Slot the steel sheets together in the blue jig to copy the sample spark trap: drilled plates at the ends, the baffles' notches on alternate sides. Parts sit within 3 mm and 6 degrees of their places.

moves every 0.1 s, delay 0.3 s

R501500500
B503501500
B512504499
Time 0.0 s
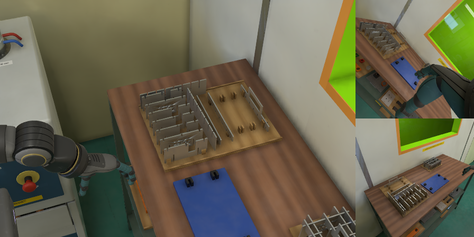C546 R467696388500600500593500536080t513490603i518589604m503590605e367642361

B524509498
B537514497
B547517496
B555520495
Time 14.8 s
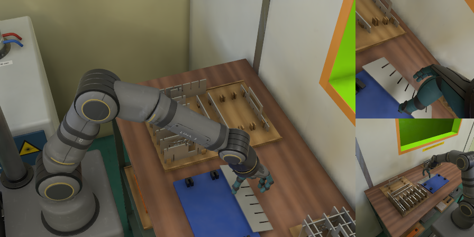C546 R549746419480598493593521531066t512500605i518579606m503579605e465659415

hold
hold
hold
hold
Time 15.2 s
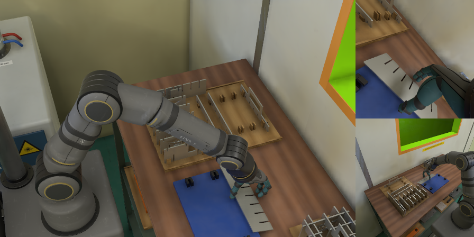C546 R548750419480598493593521531066t512500605i518579606m503579605e466660415

Rt500504500i500496500m500495500
hold
Rt500504500i500496500m500495500
Rt500504500i500496500m500495500
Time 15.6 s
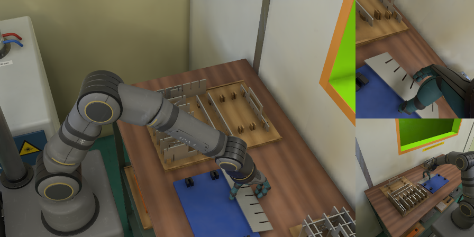C546 R548751419480598493593521531065t512500605i518578606m503578605e466660415

Rt500504500i500495500m500495500
Rt500504500m500495500
Rt500501500i500495500m500495500
R500501500t500499500i500495500m500495500
Ri500495500m500499500
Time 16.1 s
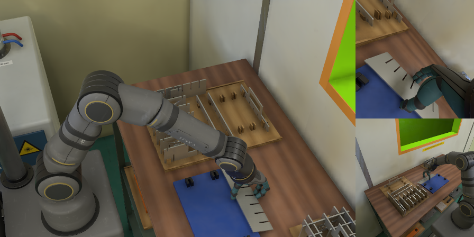C546 R548751419480598493593521531054t513505605i518572605m503572605e466660415

Ri500495500
Ri500495500
Rt500501500i500499500
Rt501512500i500493500m500496500
Rt501522498i500487498m500493499
Rt502529495i499482496m500490498
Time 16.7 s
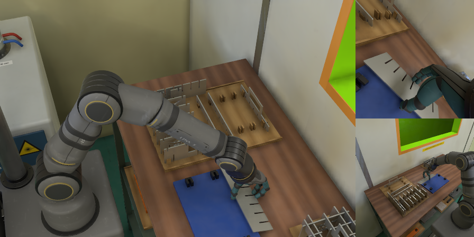C546 R548751419480598493593521531050t512507605i517568605m503571605e466660415

Rt502528496i499481496
Rt502528495i499480496m500488498
Ri500480496
R500501499
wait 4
R500499499
R500498499
R500495499
R500492500
R500487500
R500484500
R500481500
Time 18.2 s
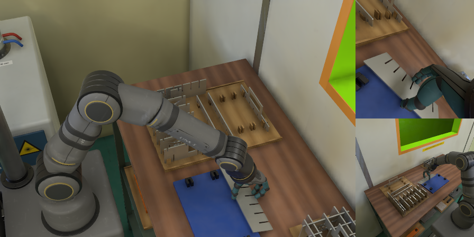C546 R548750419480598493593521531050t513507605i518568606m503570605e466660415

R500479500
R500480500
R501482499
hold
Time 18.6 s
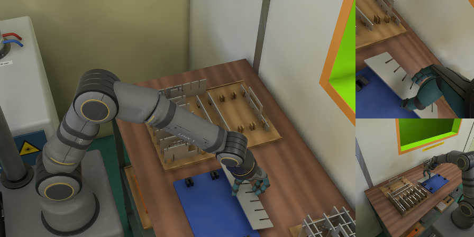C546 R548746419480598493593521531050t513507605i518568606m503570606e464659415

R501493500
hold
R500498500
hold
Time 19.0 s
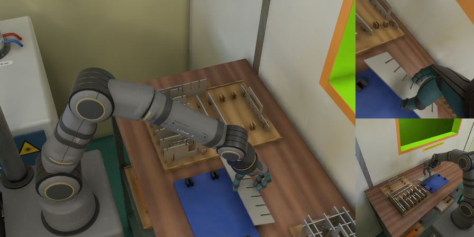C546 R548741419480598493593521531050t513507605i518568606m503570606e462658415

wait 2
R498499499501500498500
R496499497502500495500
R493498495503500492500
R490498493503500490500
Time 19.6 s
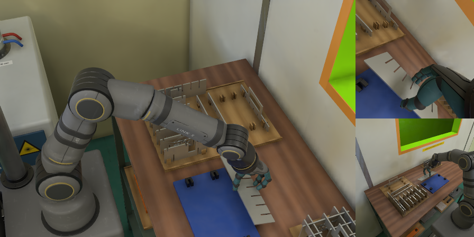C546 R548741419480598493593521531050t513507605i518568606m503570606e462658415

R488498491504500487500
R485499491505500485500
R484499489506500484500
R483499489505500484500
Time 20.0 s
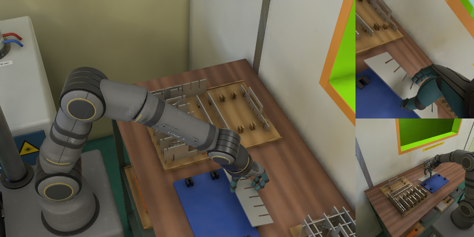C546 R545741417490599496594511532050t513507605i518568606m503570606e457656412

R483499488505500484500
R483500488505500484500
R484501488505501483500
R484501488505501483500
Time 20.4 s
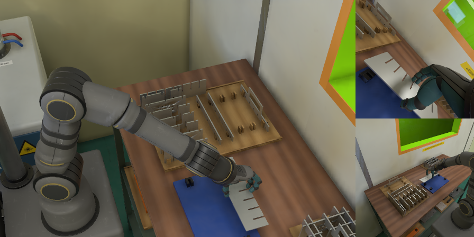C546 R541741415507600502594493532050t513507605i518568606m503570606e449653410

R484501488505501482500
R485501487505501483500
R486502488504501483500
R488503489503501485500
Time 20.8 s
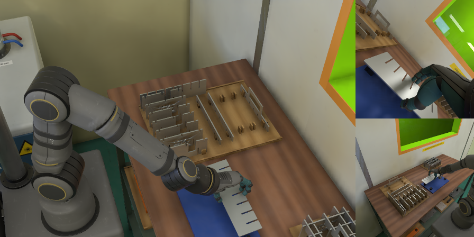C546 R537741412522597507592477531050t513507605i518568606m503570606e444652409

R490505491503500488500
R493507493502500491500
R496508496
R498508498
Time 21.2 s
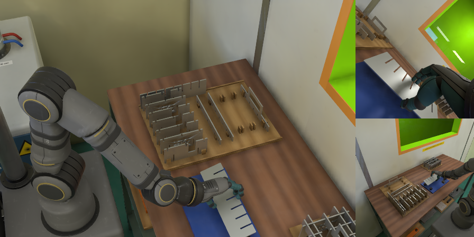C546 R533742409538592512587460529050t513507605i518568606m503570606e442652408

R499508499
R500507500
hold
hold
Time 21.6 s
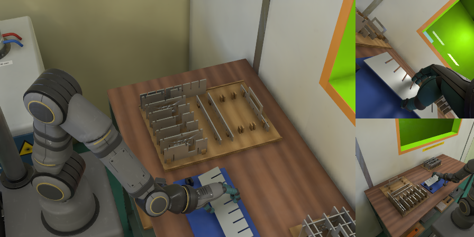C546 R531745408544589513584454529050t513506605i518568606m503570606e445653407

hold
hold
R501501500t501514499i500490499m500494499
Rt501500500i500499500m500499500
Rt500499500i500501500m500501500
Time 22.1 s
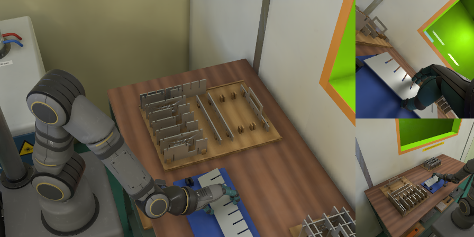C546 R531746408544589513584455529049t512507605i518568606m503570606e446653407

Rt500498500i500502500m500502500
Rt500496500i500505500m500504500
Rt500495500i500505500m500504500
Rt500491500i500508500m500506500
Rt500490500
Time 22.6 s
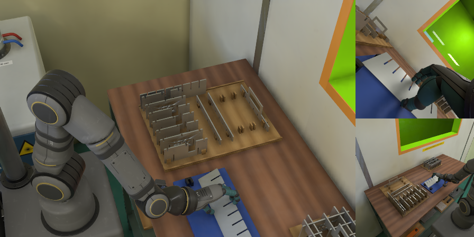C546 R531746408544589513584454529049t513507604i518568606m503571606e446653407

R500502500m500503500
Rt500490499
R500502500t500490498m500500499
R500501499t500489498
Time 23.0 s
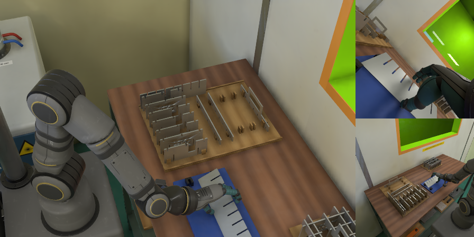C546 R532745408544589513584454529058t513506605i518577606m503577606e446653407

R499497499t500488498
R499491499
R498483499t500491499
R498476499t500499500
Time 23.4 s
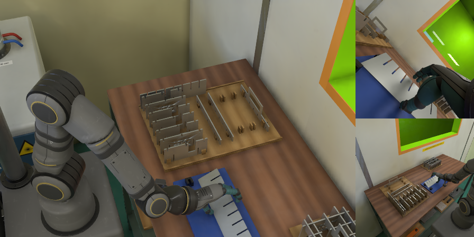C546 R531745408544589513584454529061t513503604i518577606m503577605e446653407

R498476499t500505501
R499483499t500507501
Rt500506501
hold
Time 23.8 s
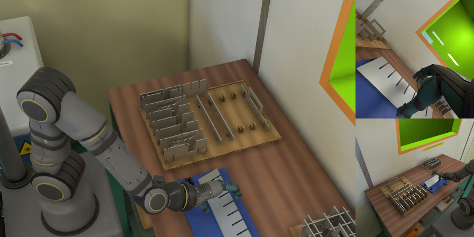C546 R531740408544589513584454529070t512495604i518577606m503577605e442652408

hold
hold
R502500501499500503500t500502500i500499500m500497501
R503500502499500506500t500507500i500493500m500491501
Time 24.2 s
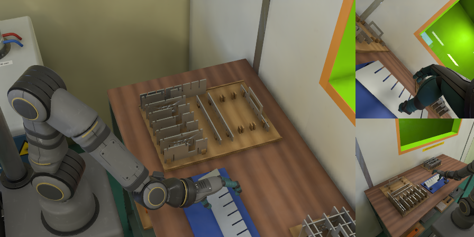C546 R530737407544589513584454529063t513501605i518577606m503577605e437652409

R506500503497500510500t500511500i500489500m500488500
R507500503496500514500t500511500i500490500m500488500
R509500504494500518500t500510500i500489500m500487500
R511500504493500521500t500510500i500488500m500492500
R512500504492500522500t500510500i500494500m500494500
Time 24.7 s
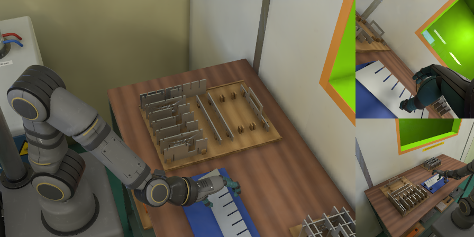C546 R531737408538592512587460529048t513508605i518570606m503568606e437652409

R513500504492500523500t500503500i500494500m500497500
R513500503492501523500t500504500
R513501503492501523500t500503499i500495499m500497499
R512502502492501523500t500502500i500499500m500499500
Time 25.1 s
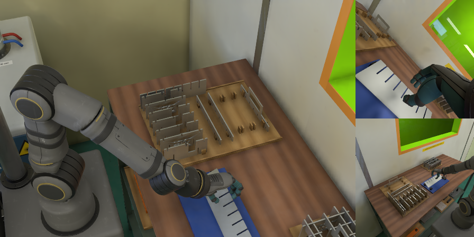C546 R533738409517598506593482532026t513520605i518559606m503558606e440652409

R512502502491501524500t500501500
R512502503491501524500i500501500
R512502503491501524500
R511502502492501522500
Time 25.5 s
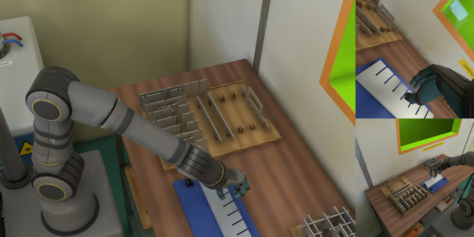C546 R536738410496600499594504533020t513522604i518555605m503556605e446653409

R510502502493501520500
R508502502494501516500
R506502502495500513500
hold
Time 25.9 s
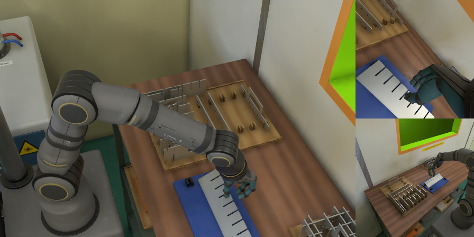C546 R539738411471595490590530531021t513522605i518556605m503556606e457656410

hold
hold
hold
hold
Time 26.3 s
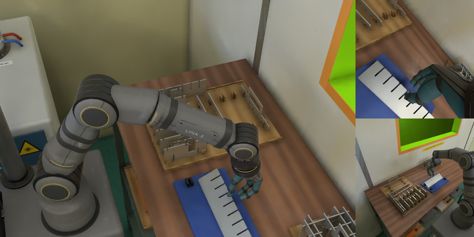C546 R540739412457589485584545529021t513522605i518556605m503556606e465659411

R499503499500500501500
R498506498
R495510498
R494512497
R494513498
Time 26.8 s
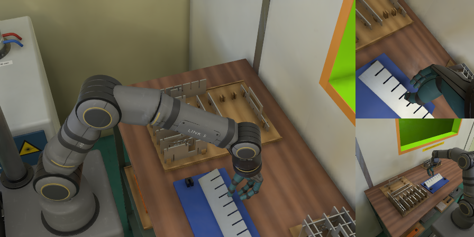C546 R540739412456588485584547529021t513522605i518556605m503556606e466660411

R494512498
R495510498
R496508498
hold
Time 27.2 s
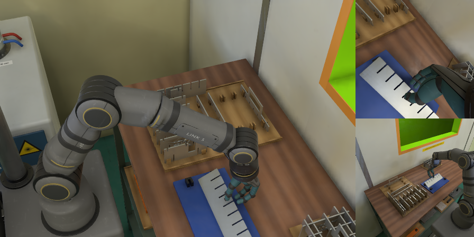C546 R538743411455588485583547529021t513522605i518556605m503556606e466660411

hold
hold
hold
Rt500504500i500497500m500496500
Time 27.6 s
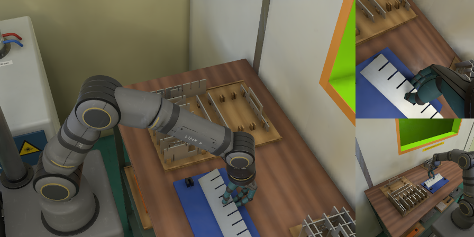C546 R537745410455588485583547528021t513522605i518556605m503556606e466660411

R500500500t500506500i500495500m500494500
Rt500506500i500495500
Rt500506500i500495500m500494500
Rt500506500i500495500m500494500
Rt500505500i500495500m500494500
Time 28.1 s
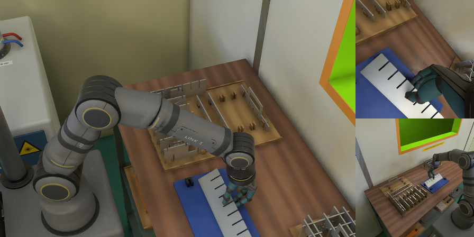C546 R537745410455588485583547529014t513526605i518553605m503552606e466660411

Rt500501500i500494500m500494500
Rt500500499i500494500m500495499
Rt500507498i500497499m500497499
Rt501517494i499492496m500496497
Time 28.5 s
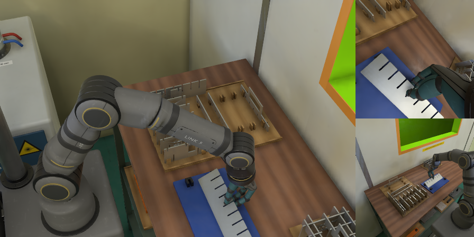C546 R537745410455588485583547529004t513530605i518547606m503546606e466660411

Rt503525490i498487493m501494496
Rt503526489i498485492m501493496
Rm501491495
hold
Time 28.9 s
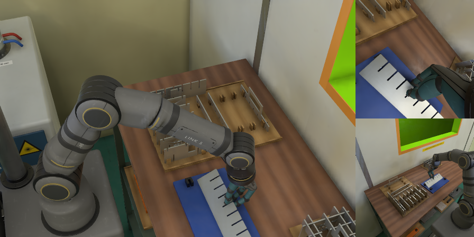C546 R537746410455588485583547528001t512531605i518545606m503544606e466660411

R500500499500500499500
R498498499501500496500
R496495498502500493500
R494493497503500491500
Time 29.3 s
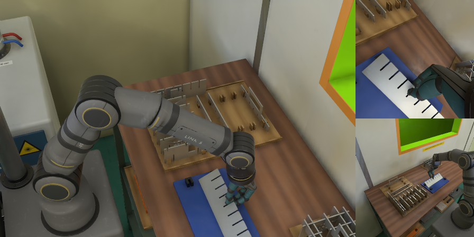C546 R537745410455588485583548529000t511533604i514545605m504544606e466660411

R492491497503500490500
R492491497504500489500
R491491497504500489500
R491491497504500489500
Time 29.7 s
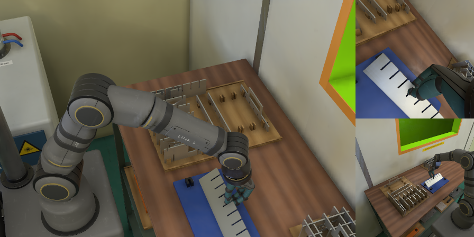C546 R536744410461591486586542529000t511534604i514545605m504544606e463658410

R490492496504500489500t504521491i502485493
R490492496504500489500
R490493496504500489500
R489494496504500489500i498488494
